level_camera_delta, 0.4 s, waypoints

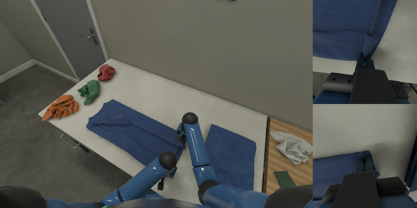R 168 818 366, 0 100 0, 87 0 -49, 8. L 48 818 169, 0 100 0, 87 0 -50, 8. Base. Head 0 52. Camera 1655, 0 79 62, 100 0 0

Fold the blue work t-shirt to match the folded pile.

R500503500500500500496 L497504501500500500498 B500500500 E498501
